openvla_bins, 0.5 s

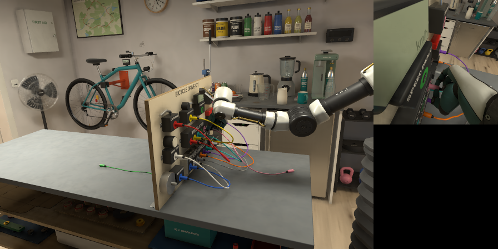R 99 33 1232, -43 83 35, 46 -13 88, 0, tips 15 36 105, 18 57 108, 6 45 63, -10 43 57, -21 41 52. Base. Camera 560, -5 -96 -29

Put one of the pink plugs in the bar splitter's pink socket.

132 128 129 128 128 128 0 127 128 128 128 128 128 128 128 128 128 128 128 128 129 127 128 128 128
